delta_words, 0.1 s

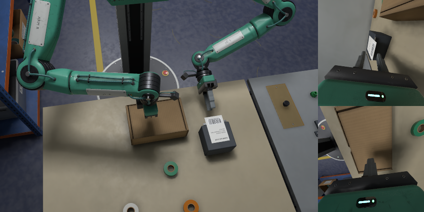R 13 952 451, 1 100 1, 19 1 -98, 0. L 274 984 499, 19 23 -95, -5 97 22, 35. Base. Camera 1860, 5 89 45, 100 -6 0

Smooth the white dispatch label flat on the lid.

R left 20 up 5 near 40 tipaway 0 L right 0 tipaway 0 B500500500
